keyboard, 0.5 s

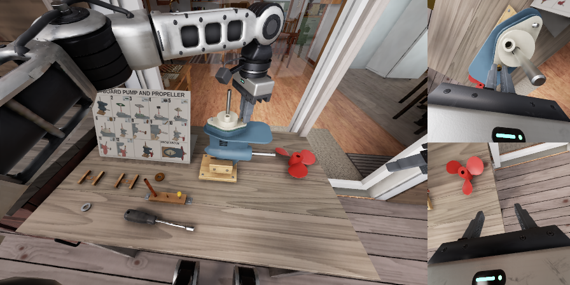R 465 279 195, 3 94 34, 100 0 -9, 66. L 91 241 349, 0 100 1, -33 0 94, 9. Base. Head 5 45. Camera 511, 0 71 71, 100 0 0

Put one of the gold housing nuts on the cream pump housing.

L> a1 f4 s1 e10 x9
